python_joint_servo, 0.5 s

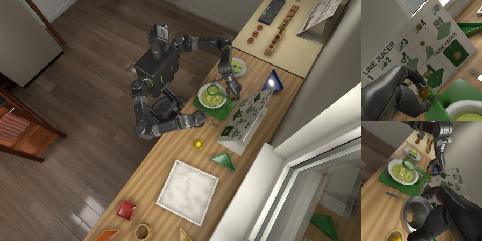R joints 102 44 -60 79 114 -97 -36, 493 -206 261, 0 0 -100, 15 99 0, 85, tips 15 -4 125, 23 96 126, 6 97 126, -10 43 56, -22 42 51. L joints 101 32 -74 95 68 -85 50, 559 94 181, 0 0 -100, -98 19 0, 34, tips 15 -22 124, 24 -72 125, 7 -71 125, -10 -40 66, -22 -39 59. Torso joints 245. Base. Camera 772 -598 1387, -29 27 -92, 80 59 -8
right.servo_j([1.778, 0.770, -1.043, 1.376, 1.991, -1.694, -0.625])
right.gripper.move(0.085)
right.move_thumb(0.015, -0.004, 0.125)
right.move_index(0.023, 0.096, 0.126)
right.move_middle(0.006, 0.097, 0.126)
right.move_ring(-0.010, 0.043, 0.056)
right.move_little(-0.022, 0.042, 0.051)
left.servo_j([1.761, 0.561, -1.290, 1.662, 1.191, -1.486, 0.876])
left.gripper.move(0.034)
left.move_thumb(0.015, -0.022, 0.124)
left.move_index(0.024, -0.072, 0.125)
left.move_middle(0.007, -0.071, 0.125)
left.move_ring(-0.010, -0.040, 0.066)
left.move_little(-0.022, -0.039, 0.059)
torso.move(0.245)
base.move(0.000, 0.000, 0.000)

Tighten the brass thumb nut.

right.servo_j([1.777, 0.770, -1.043, 1.377, 1.991, -1.693, -0.625])
right.gripper.move(0.070)
right.move_thumb(0.015, 0.015, 0.127)
right.move_index(0.022, 0.085, 0.127)
right.move_middle(0.007, 0.089, 0.126)
right.move_ring(-0.011, 0.043, 0.056)
left.servo_j([1.823, 0.441, -1.374, 1.621, 1.086, -1.737, 1.364])
left.gripper.move(0.022)
left.move_thumb(0.015, -0.028, 0.124)
left.move_index(0.024, -0.064, 0.125)
left.move_middle(0.007, -0.064, 0.125)
left.move_little(-0.021, -0.039, 0.059)
